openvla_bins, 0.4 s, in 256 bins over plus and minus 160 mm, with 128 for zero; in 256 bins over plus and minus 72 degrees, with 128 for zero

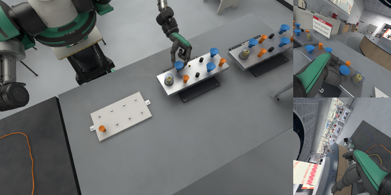R -640 12 240, 24 82 -53, -89 40 23, 96, tips 15 -12 123, 21 106 124, 4 106 125, -13 107 122, -28 104 102. L 139 -143 679, -19 97 16, -95 -22 21, 11, tips 15 -30 124, 15 -66 125, 6 -45 63, -10 -43 56, -22 -41 51. Base. Camera 665, -8 -44 -90

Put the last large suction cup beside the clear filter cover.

128 128 128 128 128 128 255 128 128 128 128 128 128 128 128 128 128 128 128 128 128 128 128 129 130 123 129 128 0 128 128 128 128 128 128 128 128 128 128 128 128 128 128 128 128 128 128
